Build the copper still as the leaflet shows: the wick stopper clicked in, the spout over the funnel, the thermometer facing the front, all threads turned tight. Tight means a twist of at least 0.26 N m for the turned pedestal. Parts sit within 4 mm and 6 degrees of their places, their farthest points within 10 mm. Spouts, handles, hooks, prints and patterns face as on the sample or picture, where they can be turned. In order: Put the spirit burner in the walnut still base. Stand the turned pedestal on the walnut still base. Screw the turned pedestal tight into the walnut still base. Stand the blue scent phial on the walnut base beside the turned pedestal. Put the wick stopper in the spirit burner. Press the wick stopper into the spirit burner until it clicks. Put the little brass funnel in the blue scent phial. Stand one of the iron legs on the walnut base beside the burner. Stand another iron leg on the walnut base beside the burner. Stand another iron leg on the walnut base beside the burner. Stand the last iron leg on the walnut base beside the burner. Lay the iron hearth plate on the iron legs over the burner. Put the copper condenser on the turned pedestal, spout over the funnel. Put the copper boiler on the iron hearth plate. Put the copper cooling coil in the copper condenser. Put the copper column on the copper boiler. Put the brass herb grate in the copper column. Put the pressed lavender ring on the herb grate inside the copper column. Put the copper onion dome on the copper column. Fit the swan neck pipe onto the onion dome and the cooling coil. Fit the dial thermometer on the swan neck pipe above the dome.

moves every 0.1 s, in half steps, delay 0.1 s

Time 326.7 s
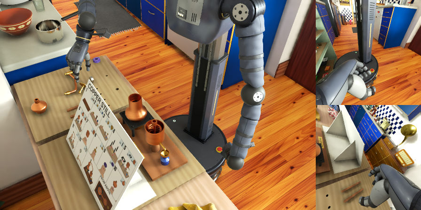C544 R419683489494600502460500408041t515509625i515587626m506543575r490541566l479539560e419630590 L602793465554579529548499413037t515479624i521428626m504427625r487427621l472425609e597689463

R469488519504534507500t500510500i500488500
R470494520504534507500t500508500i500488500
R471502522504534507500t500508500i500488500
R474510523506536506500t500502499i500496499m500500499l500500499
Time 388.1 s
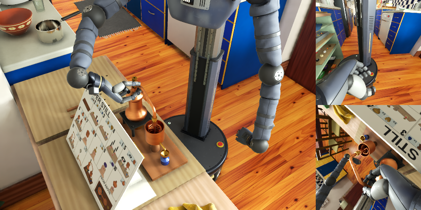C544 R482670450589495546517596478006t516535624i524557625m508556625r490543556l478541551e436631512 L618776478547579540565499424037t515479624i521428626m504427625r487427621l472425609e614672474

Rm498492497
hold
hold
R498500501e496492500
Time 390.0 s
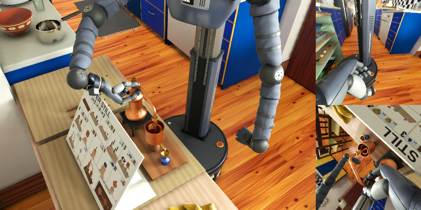C544 R481671450588495547517596478006t515535624i524556626m507556625r490543556l478541551e437630511 L618776478547579540565499424037t515479624i521428626m504427625r487427621l472425609e614672474

R500510500
R500510500
R500510500503500501500
R499508498
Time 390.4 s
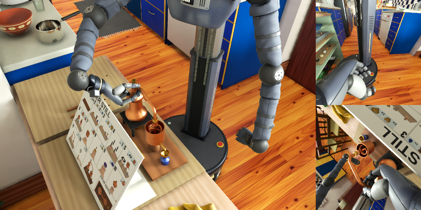C544 R482672450588496547516596479006t515534624i524556626m507556625r490543556l478541551e437631511 L618776478547579540565499424037t515479624i521428626m504427625r487427621l472425609e614672474

hold
Rt502524491i497488495m499493497
hold
Rt501518494i498491497m500495498
Rt500506498i500497499m500498499
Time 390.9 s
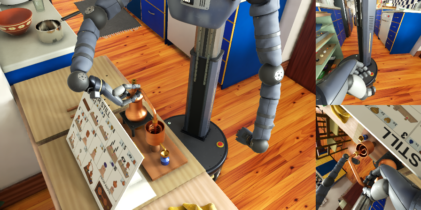C544 R482673450588495547516597480007t515534624i523555626m506555625r490543556l478541551e438631510 L618776478547579540565499424037t515479624i521428626m504427625r487427621l472425609e614672474

R501504502t500499500i501501500m500501500
R501502502t500498500i500502500m500502500
Rt500498500i500504500m500504500
R500498500t500497500i500505500m500505500
R500498500498500501500t500489500i500513500m500513500r500498504l500500503
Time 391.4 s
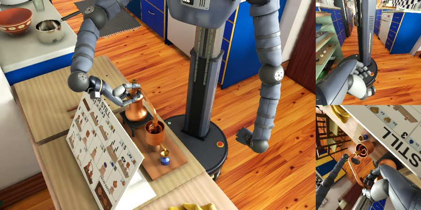C544 R482673450588495547516597480013t515530625i523558626m506558625r490543556l478541551e438631510 L618776477547579540565499424037t515479624i521428626m504427625r487427621l472425609e614672474

R498496497497502507500t500488500i500514500m500514500l500499503
R494494494494504513500t500493500r500498507l501498506
R491492489491506517500r500500504l500499503
R487490487490506518500r500500502l500500503
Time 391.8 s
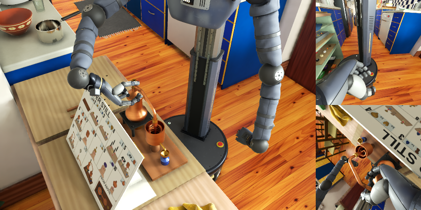C544 R481672449589503545509597476038t515520625i523573626m506573625r490541562l478540556e436629511 L618776477547579540565499424037t515479624i521428626m504427625r487427621l472425609e614672474

R486484488490504518500r500500502l500500502
R487480489491504517500
R488472491494504513500r500500502
R490466495496504509500r500500502l501500501
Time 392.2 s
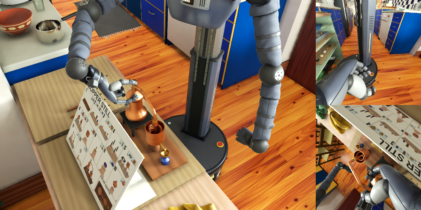C544 R478669446589517541496595470038t515520625i523573626m506573625r490541564l478540558e433625513 L618776477547579540565499424037t515479624i521428626m504427625r487427621l472425609e614672474

R493456497
R496448500497500502500r500499501e485470507
R484444508490502503500l500499501
R464446517481504507500
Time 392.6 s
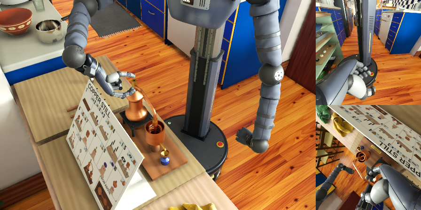C544 R476659445589522540492594467038t515520625i523573626m506573625r490540566l479540559e430619515 L618776477547579540565499424037t515479624i521428626m504427625r487427621l472425609e614672474

R441458533474506511500
R424472548469508514500
R419488556468508517500
R426502559469508519500
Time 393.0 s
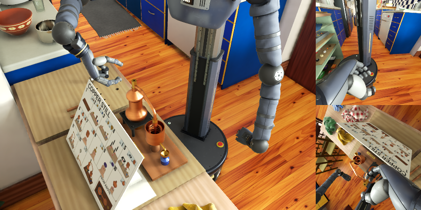C544 R463652453588537529481584449038t515520625i523573626m506573625r490540566l478539560e420614530 L618776477547579540565499424037t515479624i521428626m504427625r487427621l472425609e614672474

R434514561471508522500e472486605
R438520560473508525500e481482607
R444526562477508528500
R446532565478510530500
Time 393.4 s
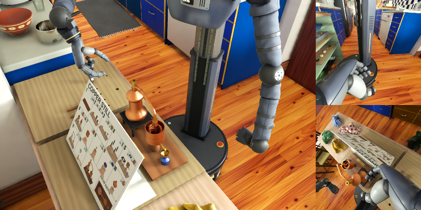C544 R448656465581557513464566435038t515520625i523573626m506573625r490540566l478539560e414612553 L618776477547579540566499424037t515479624i521428626m504427625r487427621l472425609e614672474

R447536567482510532500
R450540568485508533500
R455546569487508533500
R456552571488508535500
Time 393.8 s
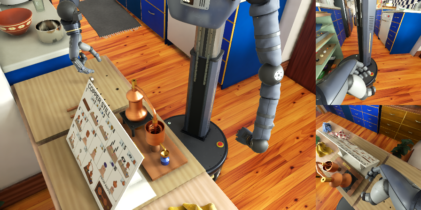C544 R436665479565576499446546430038t515520625i523573626m506573625r490540566l478539560e414608575 L618776478547579540565499424037t515479624i521428626m504427625r487427621l472425609e614672474

R457556572491508536500
R459560576496510535500
R462564577500510535500
R465566577502508534500
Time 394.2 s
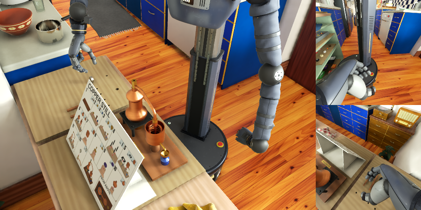C544 R426678495543590491431526432038t515520625i523573626m506573625r490540566l478539560e419603591 L618776478547579540565499424037t515479624i521428626m504427625r487427621l472425609e614672474

R468568575502506531500
R471570576503506528500
R473572575507506526500
R474574574507506524500
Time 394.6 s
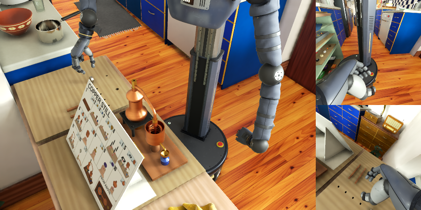C544 R418694512521597492424511436038t515520625i523573626m506573625r490540566l478539560e422600599 L618776478547579540565499424037t515479624i521428626m504427625r487427621l472425609e614672474

R479576573506506522500
R484576570507504519500
R487568564508504516500
R491560555505504513500
